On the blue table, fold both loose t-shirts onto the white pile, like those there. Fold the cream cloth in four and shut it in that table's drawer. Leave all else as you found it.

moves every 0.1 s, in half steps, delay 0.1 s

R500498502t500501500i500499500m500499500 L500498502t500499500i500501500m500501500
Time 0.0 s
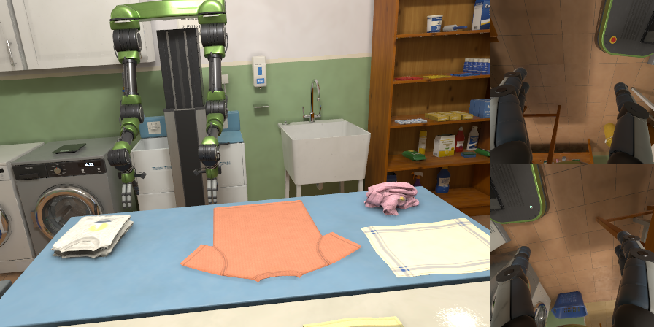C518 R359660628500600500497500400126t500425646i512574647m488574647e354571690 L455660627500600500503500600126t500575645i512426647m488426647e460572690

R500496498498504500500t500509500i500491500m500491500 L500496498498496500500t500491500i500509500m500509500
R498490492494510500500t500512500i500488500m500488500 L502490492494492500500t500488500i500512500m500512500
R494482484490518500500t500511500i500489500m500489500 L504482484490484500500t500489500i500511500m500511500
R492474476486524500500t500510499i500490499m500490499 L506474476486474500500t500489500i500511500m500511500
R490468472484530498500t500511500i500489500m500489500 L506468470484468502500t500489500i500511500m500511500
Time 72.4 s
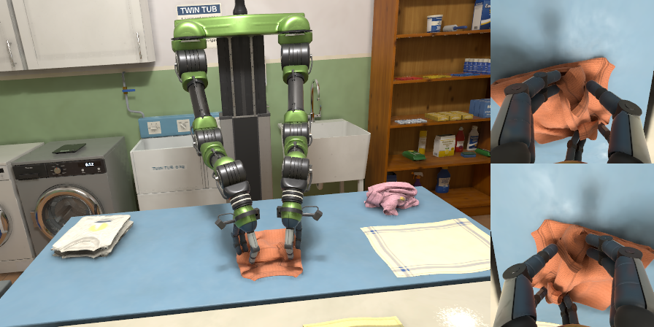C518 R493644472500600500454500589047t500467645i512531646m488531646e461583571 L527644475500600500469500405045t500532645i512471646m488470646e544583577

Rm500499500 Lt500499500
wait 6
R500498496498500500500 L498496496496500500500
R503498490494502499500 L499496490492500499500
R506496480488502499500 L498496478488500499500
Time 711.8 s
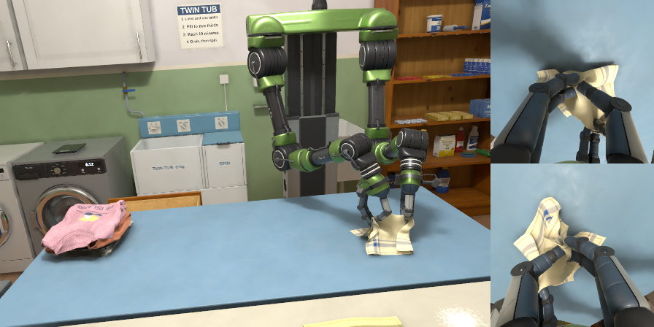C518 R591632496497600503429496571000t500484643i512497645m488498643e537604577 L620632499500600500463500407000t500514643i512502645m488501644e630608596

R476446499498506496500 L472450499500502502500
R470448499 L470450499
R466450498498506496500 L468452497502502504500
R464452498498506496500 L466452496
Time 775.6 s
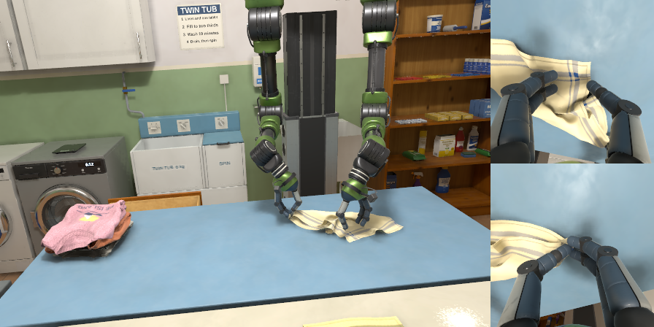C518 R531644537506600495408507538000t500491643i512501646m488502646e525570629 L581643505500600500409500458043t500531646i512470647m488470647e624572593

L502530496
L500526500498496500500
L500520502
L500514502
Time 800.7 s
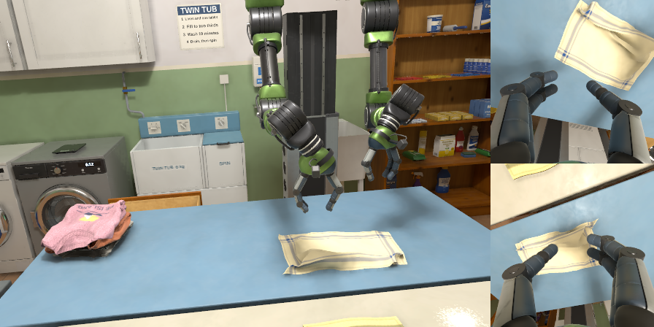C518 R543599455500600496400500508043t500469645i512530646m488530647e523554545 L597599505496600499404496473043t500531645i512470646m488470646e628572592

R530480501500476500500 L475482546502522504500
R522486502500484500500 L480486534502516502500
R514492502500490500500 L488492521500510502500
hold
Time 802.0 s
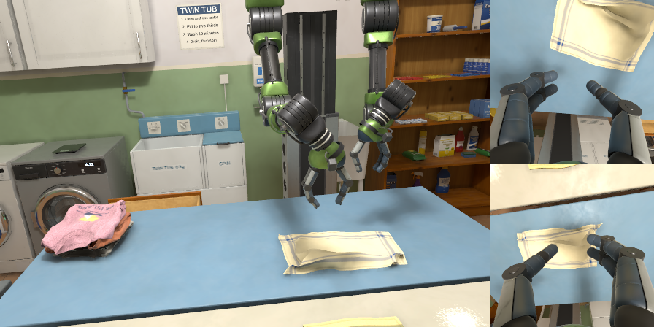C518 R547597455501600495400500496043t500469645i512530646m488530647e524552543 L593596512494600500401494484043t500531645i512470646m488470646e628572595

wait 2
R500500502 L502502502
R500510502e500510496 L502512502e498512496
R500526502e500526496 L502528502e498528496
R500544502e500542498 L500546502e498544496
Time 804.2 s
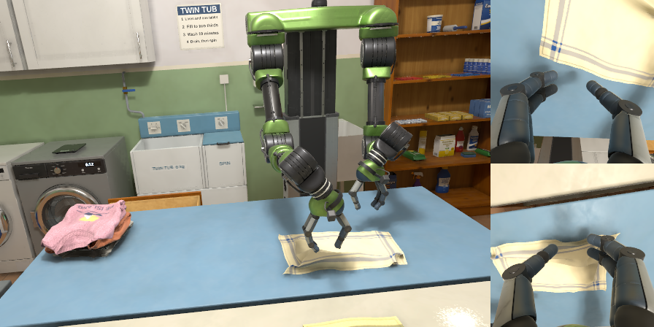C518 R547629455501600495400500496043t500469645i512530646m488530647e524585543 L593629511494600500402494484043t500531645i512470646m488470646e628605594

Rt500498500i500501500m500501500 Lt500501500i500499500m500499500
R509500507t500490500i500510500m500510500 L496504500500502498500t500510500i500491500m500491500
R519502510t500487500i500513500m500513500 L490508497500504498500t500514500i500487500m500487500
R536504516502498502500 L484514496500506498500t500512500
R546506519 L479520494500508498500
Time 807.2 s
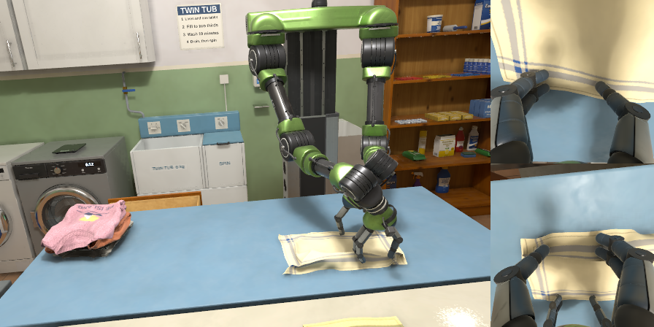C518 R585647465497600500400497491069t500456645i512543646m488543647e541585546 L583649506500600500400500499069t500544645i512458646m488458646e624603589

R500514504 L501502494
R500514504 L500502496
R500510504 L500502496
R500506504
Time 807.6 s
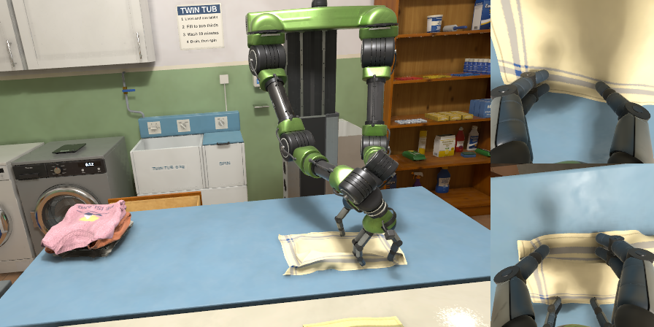C518 R585649466497600500400497491069t500456645i512543646m488543647e541585546 L583649505500600500400500499069t500544645i512458646m488458646e624603588

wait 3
L500498502
R500500502
R500502502
hold
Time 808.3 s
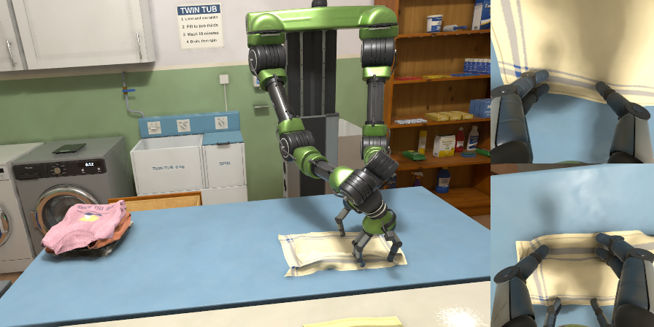C518 R585650466497600500400497491069t500456645i512543646m488543647e541585546 L583650505500600500400500499069t500544645i512458646m488458646e624603588

R500502502
R500502502
hold
R500502502
Rt500499501
R500502502500500500500
hold
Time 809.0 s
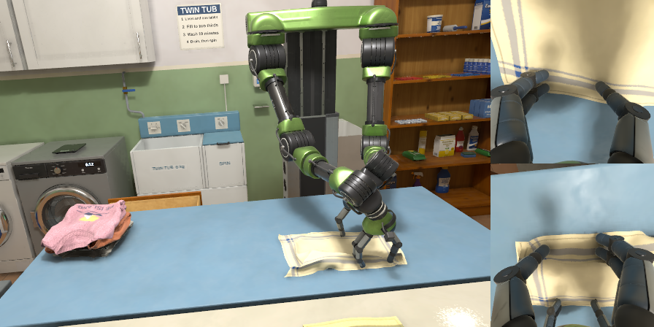C518 R585650466497600500400497491069t500456645i512543646m488543647e541585546 L583649505500600500400500499069t500544645i512458646m488458646e624603588

hold
hold
L500500502
L500502502
Rt500498500 L500504502
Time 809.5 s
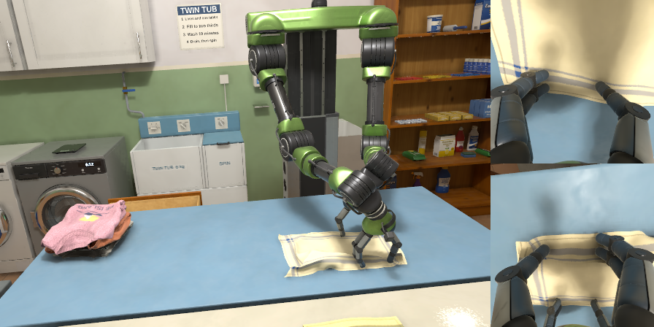C518 R585650466498600500400498491069t500456646i512543646m488543647e541585546 L583650505500600500400500499069t500544645i512458646m488458646e624603588

R500500502 L500506502
L500506502
hold
L500502500
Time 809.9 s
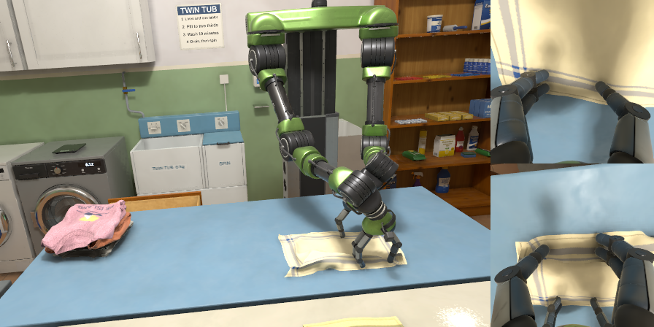C518 R585650466497600500400497491070t500456646i512543646m488543647e541585546 L583651505501600500400501499070t500544645i512458646m488457646e624603588

hold
hold
L502502502
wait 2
L500502504500500502500m500499500
L499502510m500499501
L500504516
Rt500499499 L500504520m500499501
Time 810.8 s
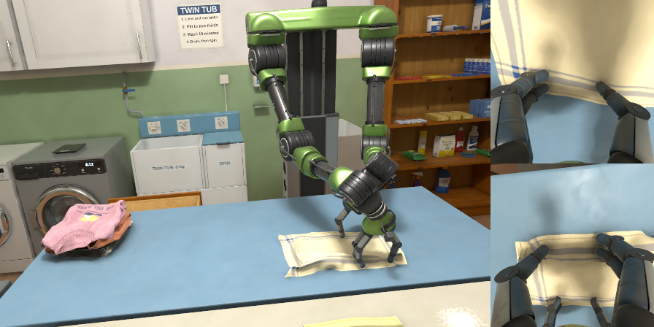C518 R585650466497600500400497491070t500456646i512543646m488543647e541584546 L583651505500600500400500499070t500544645i512457646m488457646e624603589

L500504522
L500504522
R500500502 L500504522
R500500502t500500501 L500504522
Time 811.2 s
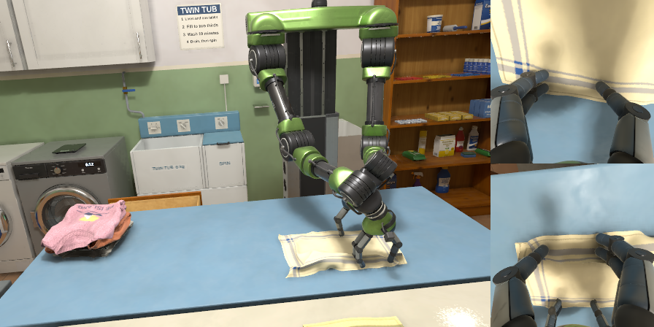C518 R585650466497600500400497491071t500455645i512543646m488543647e541585546 L583650508500600500400500499070t500544645i512457646m488456647e625604591

Rt500501501 L498504522500500502500
L499504524
L499504524
Rt500501500 L499506524m500501500
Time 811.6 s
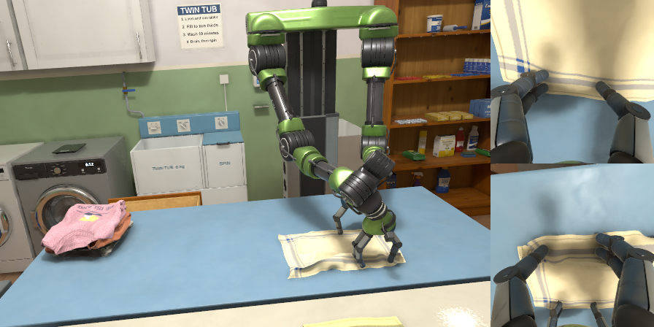C518 R585650466497600500400497491070t500455645i512543646m488543647e541585546 L583650511500600499400500499070t500544645i512457646m488456647e625605594

L500504522
Rt500501500 L500504522
L500504518m500501501
R500500502 L498504514
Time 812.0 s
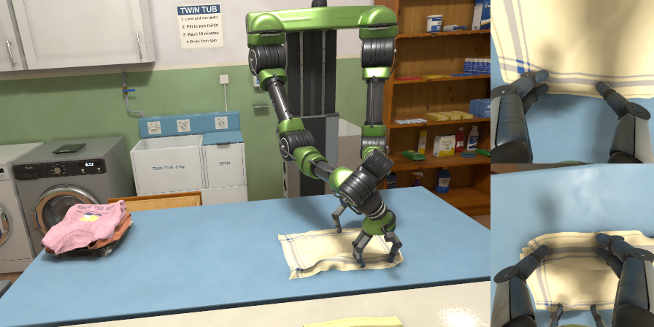C518 R585650466497600500400497491070t500456645i512543646m488543647e541585546 L582651514500600499400500499070t500544645i512457646m488457646e626605596

hold
hold
hold
R500502502
Rt500501500
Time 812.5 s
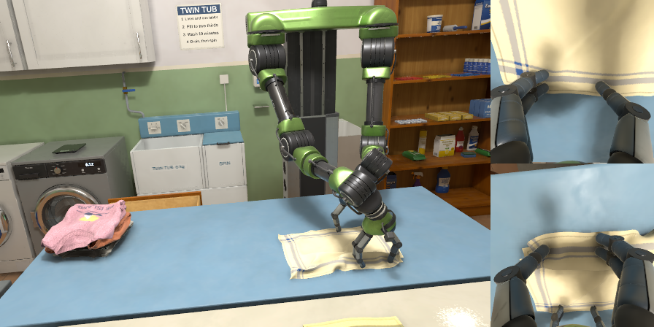C518 R585650466497600500400497491070t500456645i512543646m488543647e541585546 L582650515500600499400500499070t500544645i512457646m488456647e626605597

R500500502 Lm500502500
L501506508
Rt500501501 L500504514
L500504520
R498502502 L500504522502500500500m500501501
R498502502 L500504522
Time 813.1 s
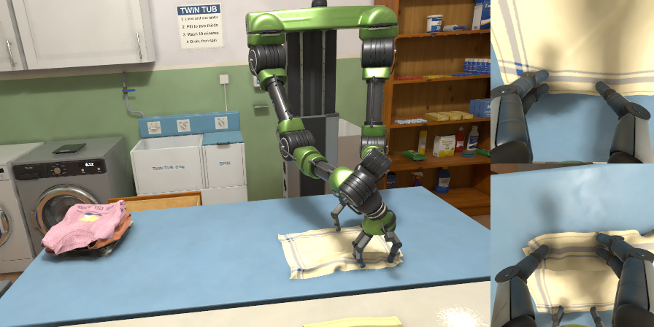C518 R585650466497600500400497491069t500456646i512543646m488543647e541585546 L582651517500600499400500499070t500544645i512457646m488458646e626605599

Rt500501500 L500506522
R500500502 L500506522m500500501
L500506522
R500502502 L500506522500498500500
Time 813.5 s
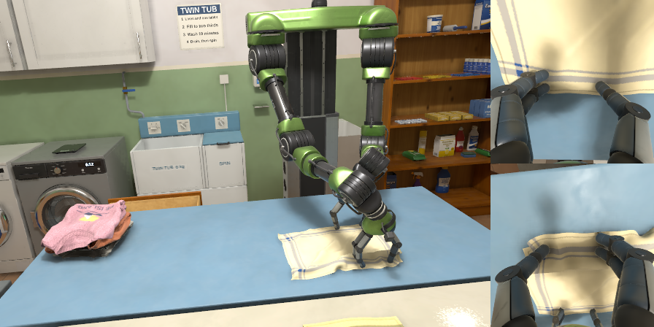C518 R585650466498600500400498491069t500456646i512543646m488543647e541584546 L582651519501600500400501499070t500544645i512457646m488458647e627606601

L500504522
L500506522
R498500502t500500499 L500506522m500499500
L500506522502500500500
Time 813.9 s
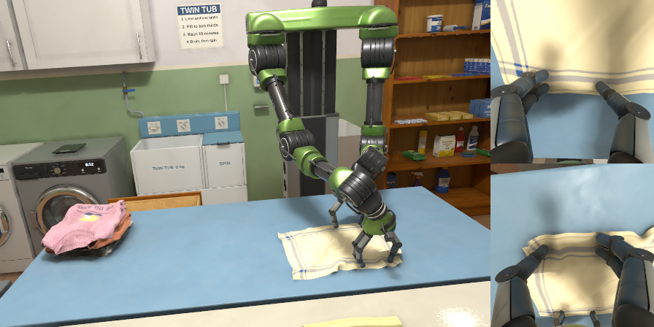C518 R585650466498600500400497491069t500456646i512543646m488543647e541584546 L582651522501600500400501499070t500544645i512457646m488458647e628606603

L500504522
R500500502 L500504518
hold
hold
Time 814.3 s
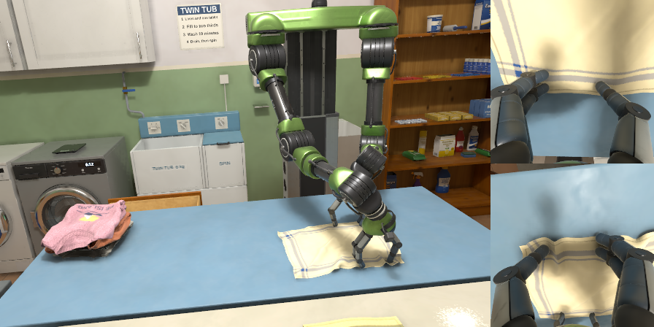C518 R585650466497600500400497491069t500456645i512543646m488543647e541585546 L582651525501600500400501499070t500544645i512457646m488457647e628606605

R500502502
Rt500500501
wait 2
R500502502t500496501i500504501m500504500
R502502502t500486500i500512500m500512500 Lt500499500
R506502503t500480499i500515500m500515500 Lt500499501
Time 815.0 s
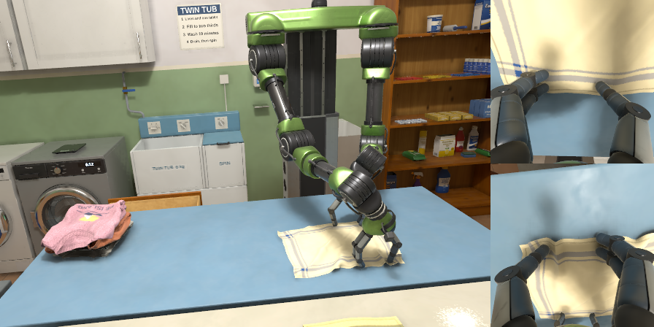C518 R585650466498600500400498491082t500450646i512549647m488549647e541584546 L582651525501600500400501499070t500544645i512457646m488457647e628606605

R508502503t500480499
R510502503t500486499
R510502503t500492499
R510502503t500497500i500499500m500499500 Lm500501500
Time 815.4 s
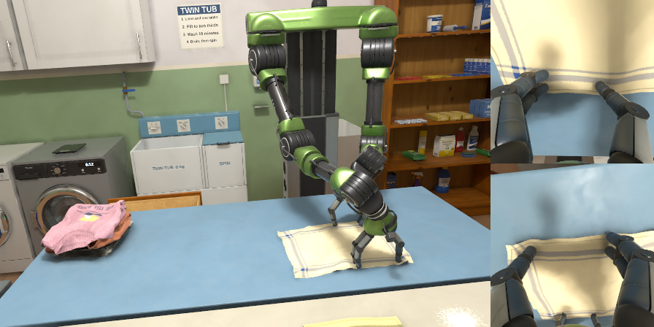C518 R587651466497600500400497491107t500433645i512558646m488558647e541584546 L582650525500600500400500499070t500544646i512457646m488457647e628606605

R510502503t500509502i500494501m500495501
R510502503t500518503i500488501m500489501
R508502503t500526502i500483501m500484501
R506504503t500521501i500487500
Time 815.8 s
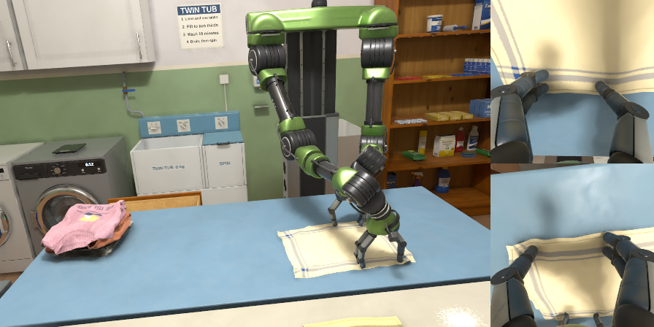C518 R588650466498600499400498491086t500445647i512548647m488549648e542584545 L582650525500600500400500499070t500544646i512457646m488457647e628606605

Rt500513499m500492499
R500504502t500508499i500494499m500494499 Lt500500499
Rt500506499i500495499m500495499
Rm500496499
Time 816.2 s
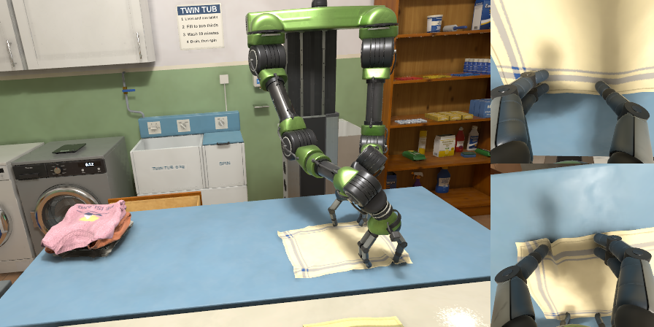C518 R589650466498600500400498491066t500456646i512538647m488539647e543584545 L582651525500600501400500499070t500544645i512457646m488457646e628606605

Ri500497500m500497500 L500504504500500498500
Rm500498500
Rt500503500
hold
Rt500502500
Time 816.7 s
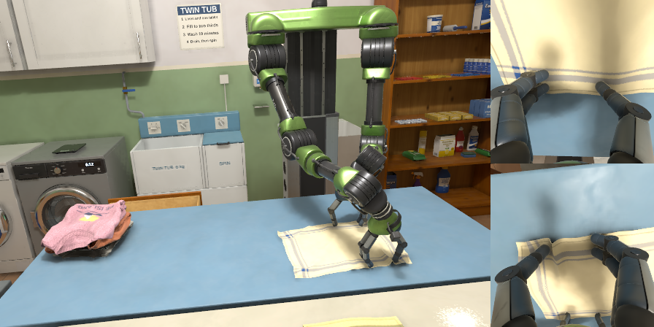C518 R589650466498600500400498491061t500457645i512535647m488536647e543584545 L582651525501600500400501499070t500544645i512457646m488457646e628606605

R498496502 L500498502500498500500t500499501
R498492502 L500494502500496500500
R498486502 L500488502500494502500
R500480502 L500484502500492502500
R500478502t500495500i500511500m500510500 L500482502498492502500
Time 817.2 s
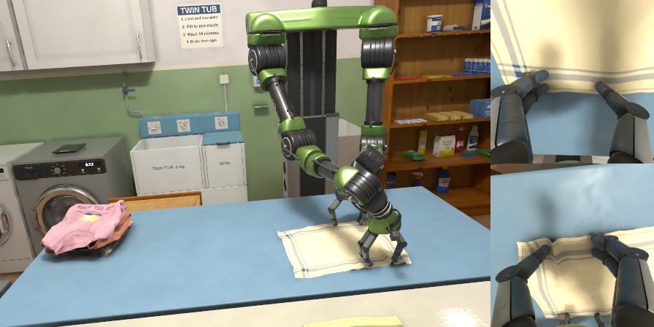C518 R589649466497600500400497491060t500459645i512535647m488536647e543584546 L582649525500600501400500496069t500543646i512457646m488457647e628606606

R500480502t500486500i500519500m500518500 L500482502498492502500t500501500
R500480502498500502500t500483500i500521500m500521500 L500482502498492502500
R498482502 L500484502
L500488502500496500500
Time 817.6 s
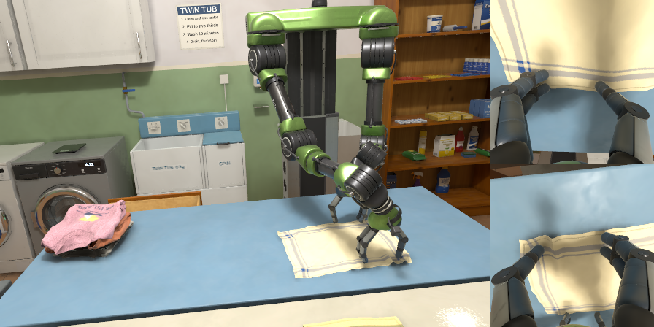C518 R589646466497600499400496491094t500443646i512555647m488555647e543584546 L582647525499600500400499492070t500544646i512457646m488457647e629606607

R500492502
R500496502t500499500 L500498502500498500500
Ri500501500
hold
hold
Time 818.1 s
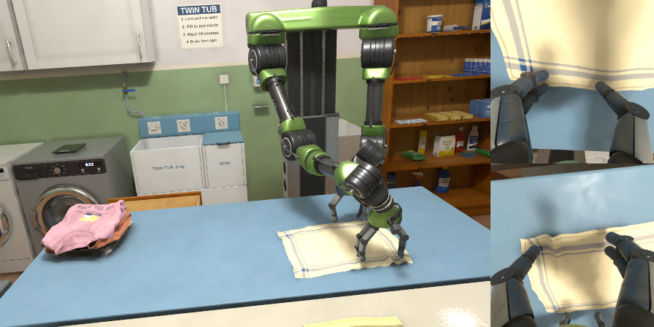C518 R589645466496600499400496491099t500441646i512558647m488558647e543584546 L582646525499600500400499490070t500544646i512457646m488457647e629606607

R492492503500498500500t500508500i500492500m500492500 L494492501t500492500i500509500m500508500
R484486502t500512500i500489500m500488500 L486486498t500488500i500512500m500512500
R472478503t500512500i500489500m500488500 L474478497i500512500m500512500
R461474504t500511500i500488500m500488500 L464474494t500497499i500503500m500503500
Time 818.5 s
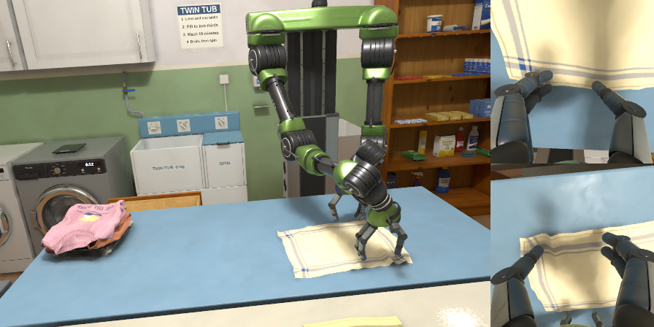C518 R587644466496600499401496491080t500451646i512549647m488548647e542585546 L580644525499600500400499490051t500535646i512467646m488467647e628606606

R451478505500500498500t500512500i500488500m500488500 L456476493t500488497i500510498m500510498
R447484504t500512500i500488500m500488500 L452480493t500496499i500502500m500502500
R443490504t500512500i500488500m500488500 L452490493t500488497i500509498m500509498
R443496504t500503500i500497500m500497500 L454496493t500502501i500499501m500499501
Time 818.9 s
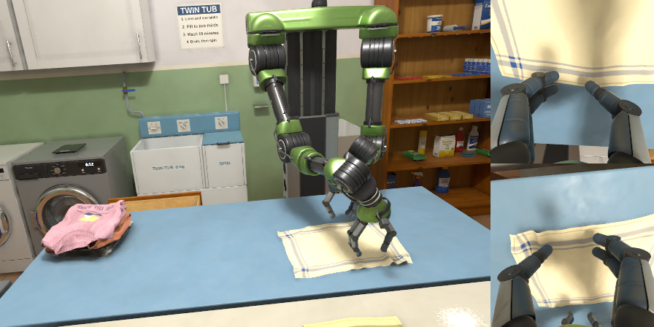C518 R579641466497600499400497491054t500464646i512535647m488535647e538587548 L573641523499600500400499490038t500527644i512472646m488472646e626606602

R449500505t500512497i500490498m500490498 L460500494
R457504503t500501500i500499500m500499500 L466502496
R469506505t500511498i500491499m500491499 L476502497500500502500
R477504504t500499501i500499501m500500501 L482502500
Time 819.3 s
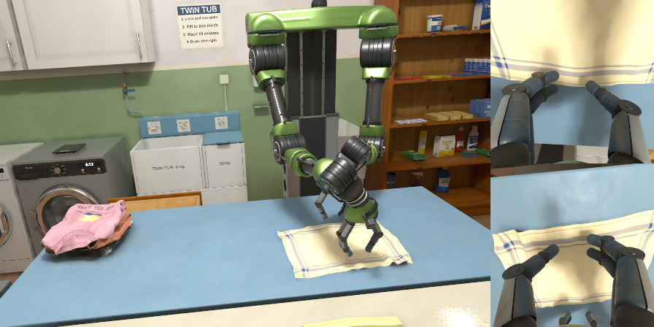C518 R572641467497600499400497491042t500471645i512530646m488529646e534589550 L567641522499600500400499490041t500529645i512472646m488472647e624605599

R486502502t500507499i500494499m500495499 Li500499500
Rt500496501i500502500m500502500
Rm500502500
Ri500503501
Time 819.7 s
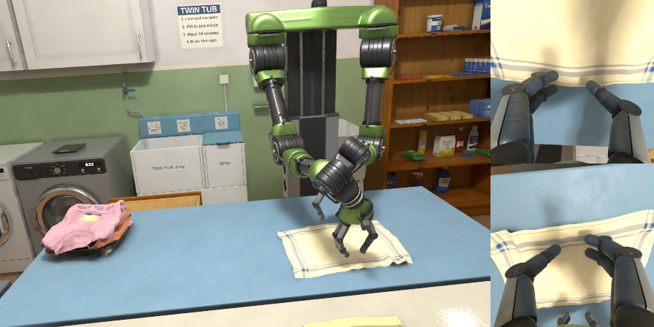C518 R570642467497600499400497491038t500472645i512528646m488528646e534589550 L566642522499600500400499490041t500530645i512471646m488472647e623605599

R502498502500498500500
hold
hold
R500502502 L500502502
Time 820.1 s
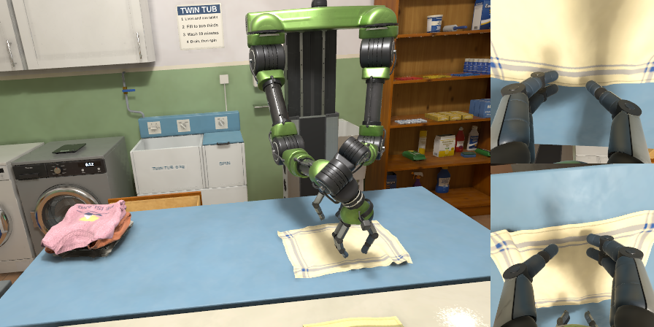C518 R570642467497600499401497490042t500470645i512529647m488529646e534589550 L566642522499600500400499490041t500530645i512471646m488472647e623605599

R500508502 L498508502
R498516502 L498516504
R498522502 L495522506500498500500
R498526502 L495526506
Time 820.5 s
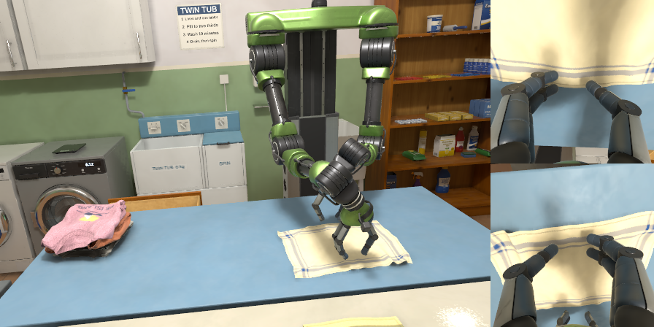C518 R570644467497600499401497490042t500470645i512529647m488529646e534589550 L566644522499600500400499490041t500530645i512471646m488471647e624605599

R498526502 L495528506
R498524502 L497524506500498500500
R498520502 L497520506
R498516502 L498514504
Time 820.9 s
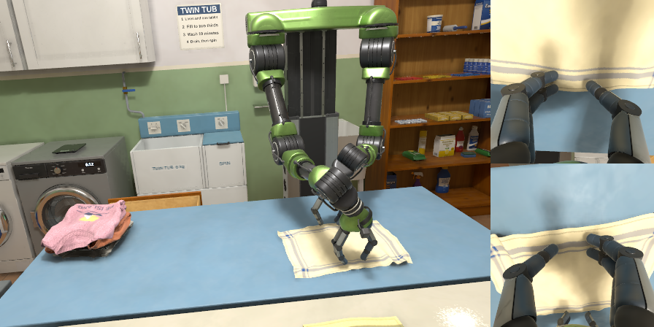C518 R569648467497600499401497490042t500470645i512529647m488529646e534589550 L565648523499600500401499489041t500530645i512471646m488471647e624605600

R500510502 L498510504
L498506502
R500502502
hold
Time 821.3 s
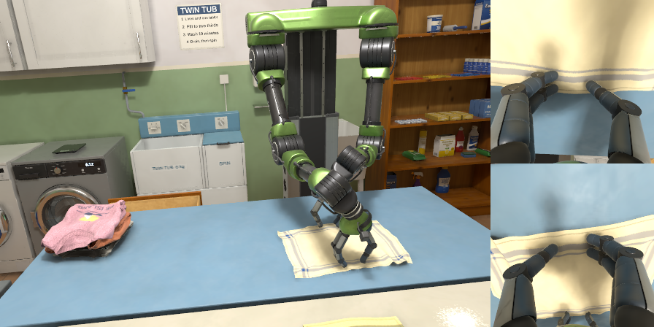C518 R569650467497600499401497490042t500470645i512529647m488529646e534589550 L565650523499600500401499489041t500530645i512471646m488471647e624605600

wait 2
R500500502 L500500502
R500504502 L500502502
R500506502 L500506502
R500508502 L502508502
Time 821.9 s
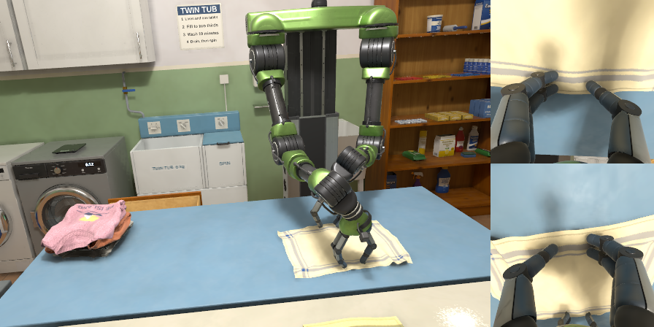C518 R569650467497600499401497490042t500470645i512529647m488529646e533589550 L565650523499600500401499489041t500530645i512471646m488471647e624605600

R500508502 L502508502
R500510502 L502508502
R500508502 L500508502
R500508502500500502500
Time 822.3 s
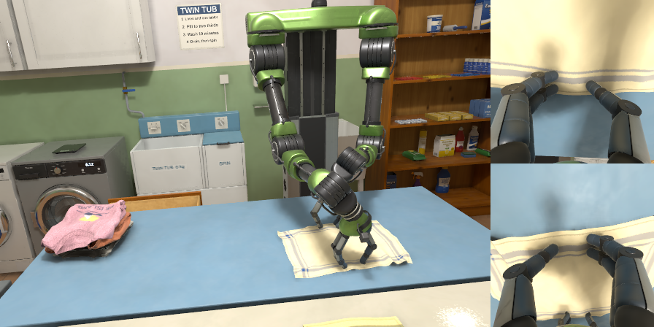C518 R569651467498600499401498489041t500471645i512529647m488529646e533589549 L565650523499600500401499489041t500530645i512471646m488472646e624605600

L500506502
Rt500498501 Lm500499501
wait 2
Rt500503501i500494500m500496501 Lt500496500i500504500m500504500
R498506502t500504501
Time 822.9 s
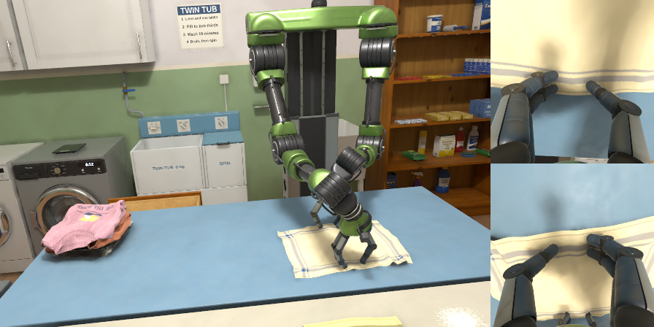C518 R569651467498600499401498489040t500471645i512529647m488529646e534589549 L565651523499600500401499489041t500529645i512471646m488472646e624605600

Rm500495500 Lt500496500
Rt500505500i500494500m500494500 Lt500496500i500504500m500504500
R496508502t500505500i500494500m500494500 Lt500496501i500504501m500504501
Rt500506500m500495500 Lt500496501
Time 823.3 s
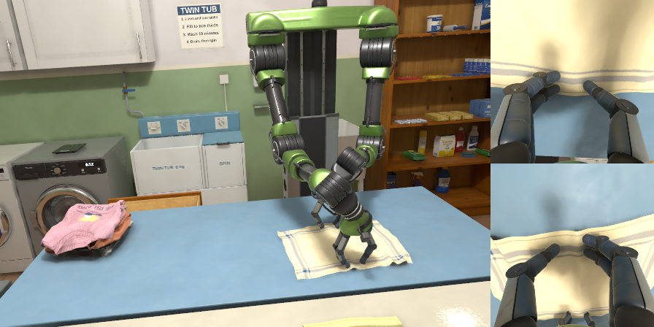C518 R570650466498600499401498489031t500474646i512521647m488522647e534589549 L565651523499600500401499489031t500524645i512475646m488476646e624605600

Ri500494500m500494500 Lt500496500i500504500m500504500
Rt500506500i500494500m500494500 Lt500494500i500505500m500504500
Rt500506500i500494500m500494500 Lt500494499i500505500m500505500
Rt500506500i500494500m500494500 L500504502t500495500
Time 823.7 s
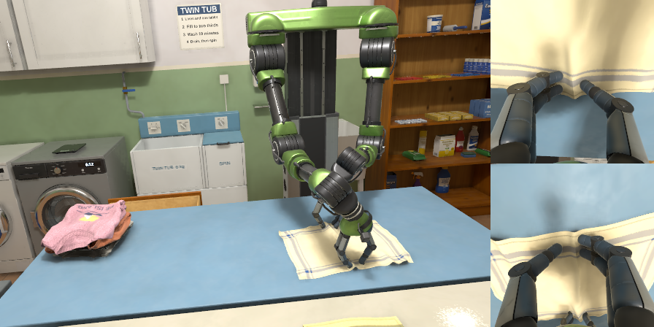C518 R570650466498600499401498489021t500478646i512515647m488516647e534589549 L565651523499600500401499489022t500518646i512480646m488480646e624605600

Rt500506500i500494500m500494500 Lt500495500i500504501m500504501
Rt500506500i500494500m500494500 L500506502t500495500i500504500m500504500
R496508504t500506500i500494500m500494500 Lt500495500i500504500m500504500
Rt500506500i500494500m500494500 Lt500495500i500505500m500504500
